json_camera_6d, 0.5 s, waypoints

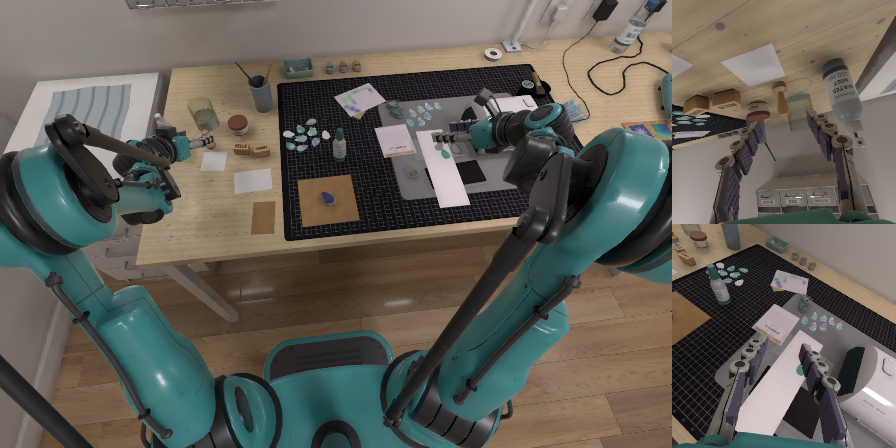R 279 -230 822, -41 -22 88, 83 -49 27, 49. L -383 -238 896, 9 -43 90, -99 -9 5, 68. Camera 1513, 0 -48 -88
{"right": {"position": [0.279, -0.230, 0.822], "rotation": [-0.373, -0.845, -0.384, 0.830, -0.489, 0.268], "gripper": 0.049}, "left": {"position": [-0.383, -0.238, 0.896], "rotation": [-0.057, 0.897, 0.439, -0.995, -0.089, 0.051], "gripper": 0.068}}

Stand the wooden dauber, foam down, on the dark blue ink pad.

{"right": {"position": [0.279, -0.231, 0.823], "rotation": [-0.373, -0.845, -0.384, 0.830, -0.488, 0.269], "gripper": 0.049}, "left": {"position": [-0.378, -0.257, 0.952], "rotation": [-0.058, 0.896, 0.440, -0.995, -0.089, 0.051], "gripper": 0.068}}
